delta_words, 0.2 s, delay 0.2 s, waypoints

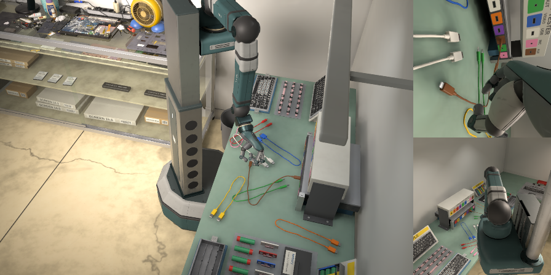R 182 1211 1103, -31 81 -50, 81 -6 -58, 13, tips 17 27 106, 17 67 107, 6 44 74. Base. Camera 1255, 0 69 72, 100 0 0

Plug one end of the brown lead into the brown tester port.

R left 8 down 3 away 4 tipnear 1 ccw 4 tipleft 4 open 1t500499500i500500500m500500500
